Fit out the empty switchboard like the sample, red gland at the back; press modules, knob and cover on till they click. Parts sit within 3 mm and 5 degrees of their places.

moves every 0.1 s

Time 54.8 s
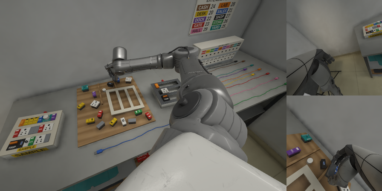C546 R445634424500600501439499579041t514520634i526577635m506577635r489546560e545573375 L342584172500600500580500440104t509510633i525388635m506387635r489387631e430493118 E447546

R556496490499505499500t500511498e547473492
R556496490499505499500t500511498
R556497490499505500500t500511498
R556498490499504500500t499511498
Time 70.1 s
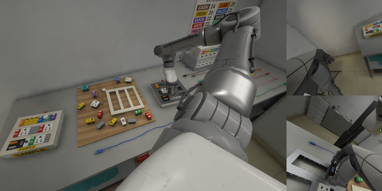C546 R540636391499600500517500402040t514520634i526577635m507577635r489547560e578537362 L342584172500600500580500440104t509510633i525388635m506387635r489387631e429493118 E448546

R507502497500487499500t500512498
R503501498500491499500t500512498
R501501499500494500500t500512498
Rt500512498
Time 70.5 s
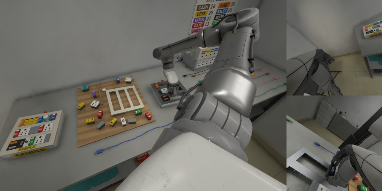C546 R541637391500600500530500405040t514520634i526577635m507577635r489547560e578538362 L342585172500600500580500440104t509510633i525388635m506387635r489387631e429493118 E448546

Rt500512498
Rt500512498
Rt500512498
R501502498502501500500t500519496i499491498m500490496r500499501
R501507496506501501500t501527493i498487497m500486495
R502511495508501502500t501528493
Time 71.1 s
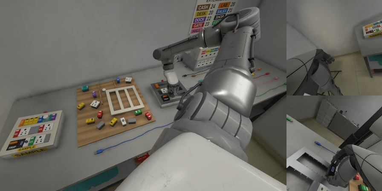C546 R541638391499600504529504404039t514521634i526576635m507576635r489546561e578537362 L342584172500600500580500440104t509510633i525388635m506387635r489387631e429493118 E448546

R501511496507501502500t502528493i498487497m499486495
R501509497505501501500t501528493r500501499
R501506498502500501500t501526494m499487496
R501504498t501524495i499488498m500488496
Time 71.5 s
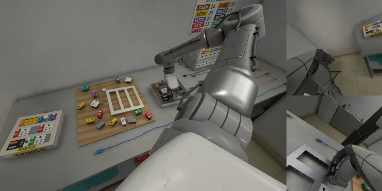C546 R542642390498599511528511405039t514521634i525576635m507576635r489547560e579535361 L342584172500600500580500440104t509510633i525388635m506387635r489387631e429493118 E448546

R501503498t501522495i499490498m500489496
R501504499498500499500t500520496m500490497
R500505501495500498500t500518497i499492498m499491497
R500507503493500498500t500516497m499492498
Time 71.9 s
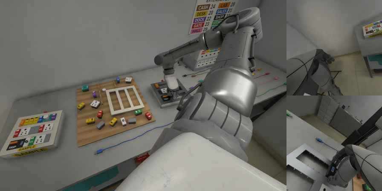C546 R542644390499600507528507404040t514520634i525576635m507576635r489547560e579539362 L342585172500600500580500440104t509510633i525388635m506387635r489387631e429493118 E448546

R500509503493500499500t500516497i500493499
R500506501496500499500t500518497
R500504500t500521496i499491498m500490497
Rt500521496
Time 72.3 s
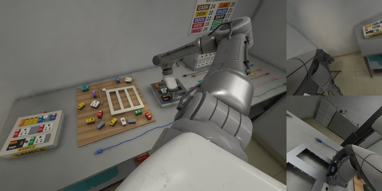C546 R541646391500600501528501404040t514520634i526576636m507576635r489547560e577544364 L342585172500600500580500440104t509510633i525388635m506387635r489387631e429493118 E448546

Rt500520496
Rt500519496
R501500500t500510499i500496499m500495499
R500499502t500501500i500500501m500500501
R500498502t500499500i500501500m500501500
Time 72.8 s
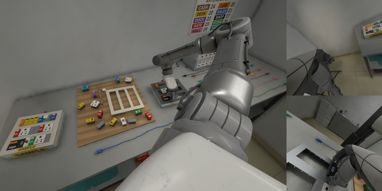C546 R541646391500600501528501404040t513520634i526576635m507577635r489547560e577544364 L342585172500600500580500440104t509510633i525388635m506387635r489387631e429493118 E448546

R500496502
R501491501500500500500t500499500i500500499m500500499
R501483500499500500500t500498500
R503481494498500500500t499495500i500504500m500504500r500500501
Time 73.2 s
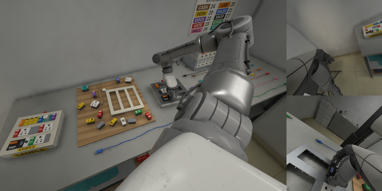C546 R541643391500600500528500404044t513519634i526578635m507579635r489547560e577542363 L342584172500600500580500440104t509510633i525388635m506387635r489387631e429493118 E448546

R507487483497500499500t499493500i500510500m500509500r500498505
R510494475497500499500t499491500i500512500m500512500r500499505
R511499473497500499500t498490500i500512500m500512500r500499506
R508502479t499492500i500509500m500509500r500499505
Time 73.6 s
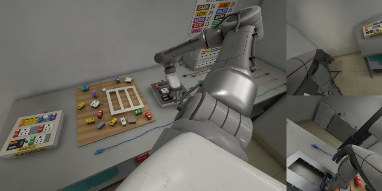C546 R545640383502600496528496404067t512509634i526591635m507591635r489546566e579536361 L342584172500600500580500440104t509510633i525388635m506387635r489387631e429493118 E448546

R505505487t499496500r500498505
R502507494t500499500
R502508498r500499502
R501509499t500501500
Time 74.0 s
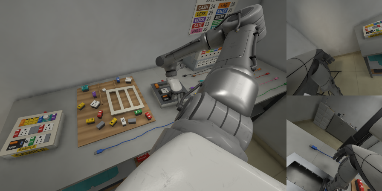C546 R546643380502600496528495404075t511505634i526596635m507596635r489544571e580536361 L342585172500600500580500440104t509510633i525388635m506387635r489387631e429493118 E448546

R501510499
R501514499
R501516500
R502515500
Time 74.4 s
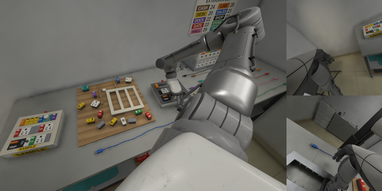C546 R546645380501600498528498404075t511505634i526596635m507596635r489543571e580537362 L342585172500600500580500440104t509510633i525388635m506387635r489387631e429493119 E448546

R502514500
hold
hold
hold
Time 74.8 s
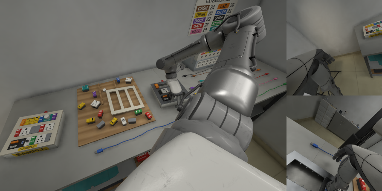C546 R546645381501600501528500404075t511505634i526596635m507596635r489543571e580537363 L342585173500600500580500440104t509510633i525388635m506387635r489387631e429493120 E448546

R502504501
R502495501t500501501
R501485501
R500476500
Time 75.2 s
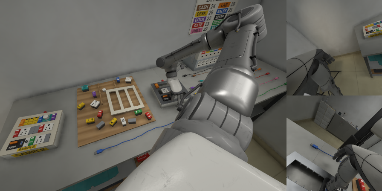C546 R546643380501600497528497404074t511506634i526596635m507596635r489543571e580535360 L342584172500600500580500440104t509510633i525388635m506387635r489387631e429493117 E448546

R500477497
R501483497t500499499
R501492498
hold
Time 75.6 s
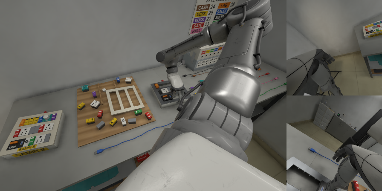C546 R546636380502600496528496404075t511505634i526596635m507596635r489543571e580531360 L342585172500600500580500440104t509510633i525388635m506387635r489387631e429493118 E448546

hold
hold
hold
hold
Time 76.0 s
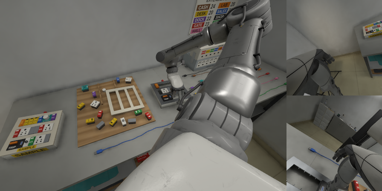C546 R546636380502600496528495404075t511505633i526596635m507596635r489543571e580531359 L342584172500600500580500440104t509510633i525388635m506387635r489387631e429493118 E448546

hold
Re503504499
Re506508498
hold
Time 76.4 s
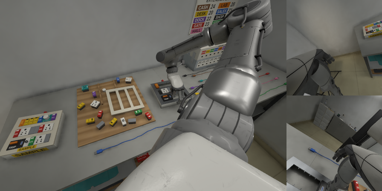C546 R546636380502600496528495404075t511505633i526596635m507596635r489543571e581532359 L342585172500600500580500440104t509510633i525388635m506387635r489387631e429493118 E448546

Re506508498
Re509513497
Re511516496
Re513520495
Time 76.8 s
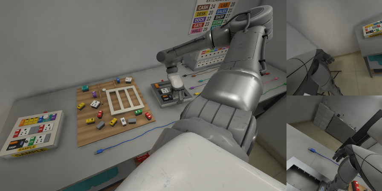C546 R546636379502600495528495404075t511505633i526596635m507596635r489543571e584536358 L342585172500600500580500440104t509510633i525388635m506387635r489387631e429493118 E448546

Re517528493
Re519534491
Re519543490
Re517548488
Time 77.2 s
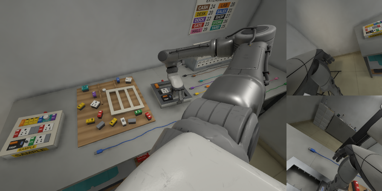C546 R546636380502600495528495404075t511505633i526596635m507596635r489543571e591549354 L342585172500600500580500440104t509510633i525388635m506387635r489387631e429493118 E448546

Re512539490
R500500499
hold
hold
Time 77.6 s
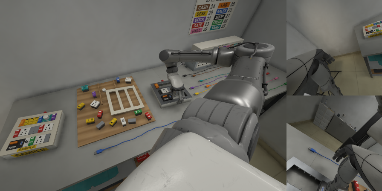C546 R546636380502600496528495404075t511505633i526596635m507596635r489543571e594559352 L342584172500600500580500440104t509510633i525388635m506387635r489387631e429493118 E447546

hold
R498498498500504500500t500501500
R493496496500508500500e499489502
R480495492501511500500e494485506
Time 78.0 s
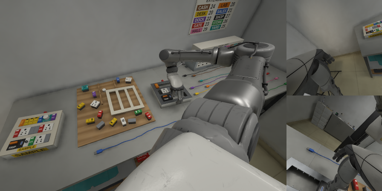C546 R545635379502600495523495403075t511505633i526596635m507596635r489543571e594557352 L342584172500600500580500440104t509510633i525388635m506387635r489387631e429493118 E448546

R467494487501513500500e492493507
R456495483501513501500e492505507
R451497481501513501500e488512509
R447498481501512501500e487518510
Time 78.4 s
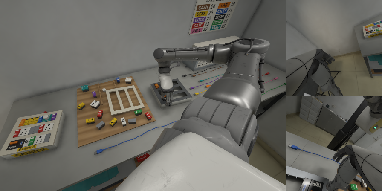C546 R528634373501600497505497400074t511506633i526596635m507596635r489543571e590557356 L342584172500600500580500440104t509510633i525388635m506387635r489387631e429493118 E448546

R447498481500511501500
R447500480500510501500
R447500480501510501500
R447501481501509502500
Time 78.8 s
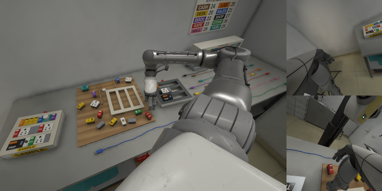C546 R507634366502600498491498400074t511506633i526596635m507596635r489543571e582567360 L342584172500600500580500440104t509510633i525388635m506387635r489387631e429493118 E448546

R447501481500509502500
R447502480500510501500
R447502480501510501500
R447503480501510501500
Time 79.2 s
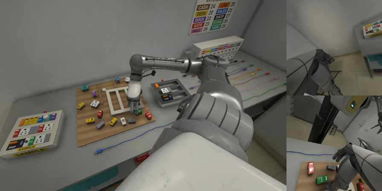C546 R486635358501600499477499403074t511506633i526596635m507596635r489543571e571579364 L342584172500600500580500440104t509510633i525388635m506387635r489387631e429493118 E448546

R447505480501510501500
R447507481501512501500
R449508481501513501500
R456510484501513501500
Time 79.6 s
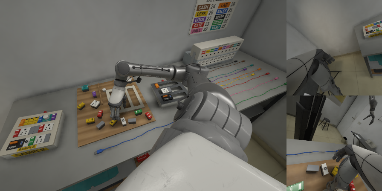C546 R464638350501600500462500407074t511506633i526596635m507596635r489543571e556590367 L342584172500600500580500440104t509510633i525388635m506387635r489387631e430493118 E448546

R466511487501513501500
R480510492501511502500
R492507496501508502500
R499504498
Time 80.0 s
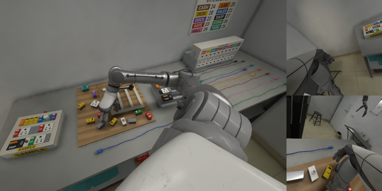C546 R455642347501600500449501414074t511506633i526597635m507596635r489543571e551596365 L342584172500600500580500440104t509510633i525388635m506387635r489387631e430493118 E448546

hold
R500500500
R500500500500500500500
R500501500t500503500i500498500m500498500
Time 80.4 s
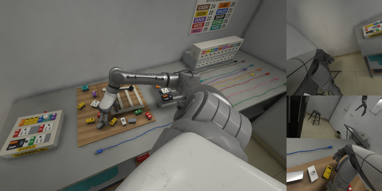C546 R454642347500600501448501415074t511506633i526597635m507596635r489543571e551597365 L342584172500600500580500440104t509510633i525388635m506387635r489387631e430493118 E448546

R501508499t501507500i500495500m500495500
R501516499t501509501i500492500m500492500
R501520499t502510501i500490500m500490500
R500518499t502511500i500489500m500489500
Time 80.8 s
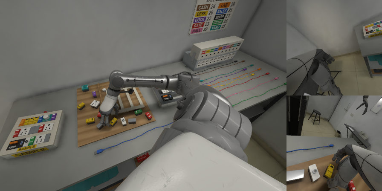C546 R454648347501600500448501415057t513515634i526588635m507588635r489543571e551600364 L342584172500600500580500440104t509510633i525388635m506387635r489387631e430493118 E448546

R501513499500501501500t502509500i500489500m500489500
R501508500t500500499i500499500m500499500
R501503500500500500500t500504499i499497499m500497499r500500498
Rt500510498i499496499m500496498r500500497
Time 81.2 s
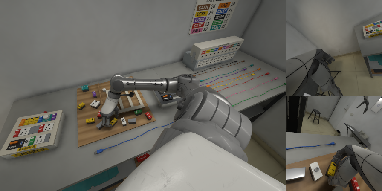C546 R454652346500600500447500415044t514521634i526581635m507581635r489543571e551602363 L342584172500600500580500440104t509510633i525388635m506387635r489387631e430493118 E448546

Rt501511499i499494500m499494499r500500497
Rt500510499i500494500r500500497
Rt500510499i500494499m500494499r500500497
Rt500510499i500494499r500500497
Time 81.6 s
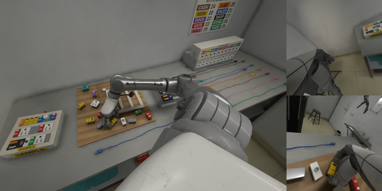C546 R454652346500600500447500415041t514522634i526579636m507580635r489543566e551602363 L342584172500600500580500440104t509510633i525388635m506387635r489387631e430493118 E448546

Rt500511498r500501497
Rt500511498r500501497
Rt500511498r500501497
Rt500511498
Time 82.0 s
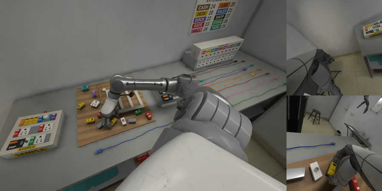C546 R454652346500600500447500415040t514522634i526579635m507579635r489544562e551602363 L342584172500600500580500440104t509510633i525388635m506387635r489387631e430493118 E448546

R502500500t500511498r500501498
Rt500511498
Rt500511498r499502499
R501500500t500511498
Rt500511498
Rt500510498
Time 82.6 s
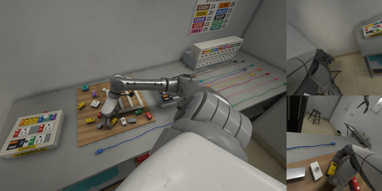C546 R454652346500600500447500415040t514522634i526579635m507579635r488547560e551601363 L342584172500600500580500440104t509510633i525388635m506387635r489387631e430493118 E448546

R501495500t500510498
R501485500t500511498
R501475500500502500500t500511498
R501471500500504500500t500511498
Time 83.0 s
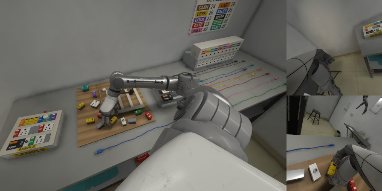C546 R454647346500600500447501415041t514522634i526579635m507579635r488547560e551599364 L342584172500600500580500440104t509510633i525388635m506387635r489387631e430493118 E448546

R503474501500509500500t500511498
R505481504500515500500t500511498
R509489507500518501500t500511498
R512492510500519501500t500511498
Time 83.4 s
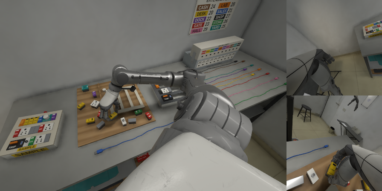C546 R456639348500600501432501427041t514522634i526579635m507579635r488547560e557595364 L342584172500600500580500440104t509510633i525388635m506387635r489387631e430493118 E448546

R515492513500520500500t500511498
R517492516500520500500t500511498
R520493519500519500500t500511498
R522494521500519500500t500511498
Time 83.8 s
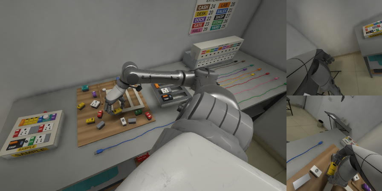C546 R462636355500600500415500448041t514522634i526579635m507579635r488547560e569591361 L342584172500600500580500440104t509510633i525388635m506387635r489387631e430493118 E448546

R525495524500520500500t500511498e531490487
R527495525500519500500t500511498
R529496527500519500500t500511498
R530496528501519500500t500511498
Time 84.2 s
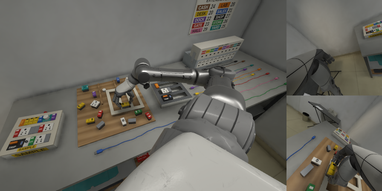C546 R473634365500600500404500474041t514522634i526579635m507579635r488547560e581586356 L342584172500600500580500440104t509510633i525388635m506387635r489387631e429493118 E448546

R530496529501520500500t500511498
R531497530500520500500t500511498
R532498531500519500500t500511498e522497482
R533498532501519499500t500511498e520499482
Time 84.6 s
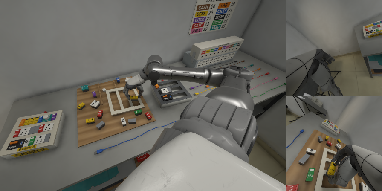C546 R485633378499600499400499501041t514522634i526579635m507579635r488547560e592582349 L342584172500600500580500440104t509510633i525388635m506387635r489387631e429493118 E448546

R534498532501519499500t500511498
R533498531501519499500t500511498
R533499531500520500500t500511498
R532500531500520500500t500511498
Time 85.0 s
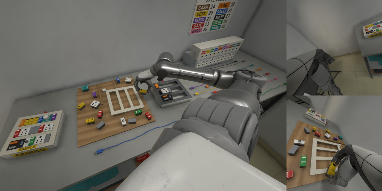C546 R498632391500600500404500529041t514522634i526579635m507579635r488547560e599582342 L342585172500600500580500440104t509510633i525388635m506387635r489387631e429493118 E448546

R532501530501520499500t500511498
R531501529501519499500t500511498
R529501528501519499500t500511498
R527501526500520500500t500511498
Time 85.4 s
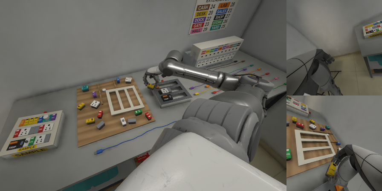C546 R509633402500600500414500551041t514522634i526579635m507579635r488547560e602584337 L342585172500600500580500440104t509510633i525388635m506387635r489387631e429493118 E448546

R525502524500520500500t500511498
R524502523501520499500t500511498
R522503520501519499500t500511498
R519503518501519500500t500511498
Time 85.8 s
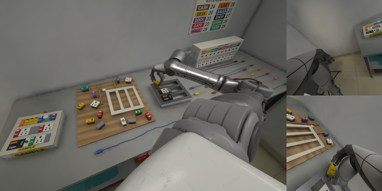C546 R520634413500600500434500575041t514522634i526579635m507579635r488547560e602588335 L342585172500600500580500440104t509510633i525388635m506387635r489387631e429493118 E448546

R516503515500519500500t500511498
R513503512500520499500t500511498
R509504509501519499500t500511498
R506504506501517500500t500511498m499495499
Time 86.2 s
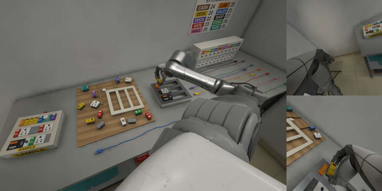C546 R526635419500600500457500590041t514522634i526579635m507579635r488547560e600594334 L342585172500600500580500440104t509510633i525388635m506387635r489387631e429493118 E448546

R504503503500513500500t500511498
R502501500500509500500t500511498
R500500499501505499500t500511498m500495499
Rt500511498
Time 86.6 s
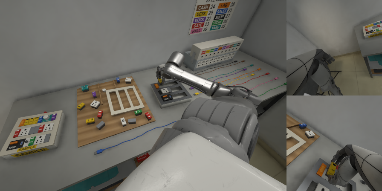C546 R527636420500600500471500596041t514522634i526579635m507579635r488547560e597598334 L342585172500600500580500440104t509510633i525388635m506387635r489387631e429493118 E448546

Rt500511498
Rt500511498
Rt500511498
Rt500511498
Rt500511498
Rt500511498
Rt500511498
Rt499511498
Rt499511498
Rt499511498
R500500499499500500500t500514497i499493499m500494499
R500505500495500499500t501523494i499489497m500489497r500499501
